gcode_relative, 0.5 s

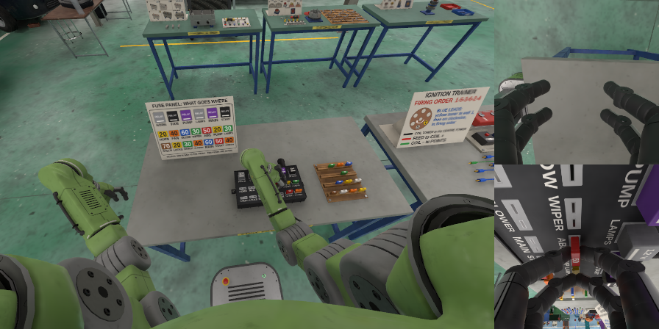R 481 -213 71, 1 -57 -82, 100 1 1, 2, tips 18 -10 145, 18 8 145, -18 4 145, -18 -6 145. L 414 464 130, 0 0 -100, 100 1 0, 60, tips 19 38 147, 18 -38 147, -18 -37 147, -18 38 146. Base. Head -7 56. Camera 99 -6 811, 56 -7 -83, -12 -99 0

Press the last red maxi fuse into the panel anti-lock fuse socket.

T1 G91 G1 X1.6 Y0.1 Z21.6 A0.0 B0.0 C0.0 S7.4
T1 M100 (thumb) -0.5 -23.7 10.4
T1 M100 (index) 0.0 32.5 17.5
T1 M100 (middle) 0.0 31.2 18.7
T1 M100 (ring) 0.0 -31.2 17.7
T2 G91 G1 X1.0 Y-0.1 Z-0.4 A0.0 B0.0 C0.0 S59.9
